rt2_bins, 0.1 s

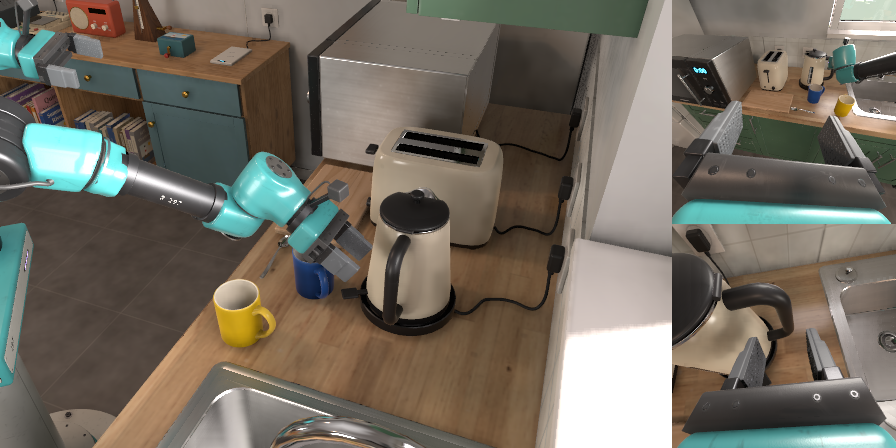R 795 -472 177, 61 -56 -56, -64 -76 7, 52. L 416 45 370, 88 -44 -16, -46 -86 -20, 94. Camera 552 -1151 787, 24 77 -60, 95 -31 -1

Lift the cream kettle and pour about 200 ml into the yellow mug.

0 130 126 127 128 128 128 115 128 128 128 128 128 128 0
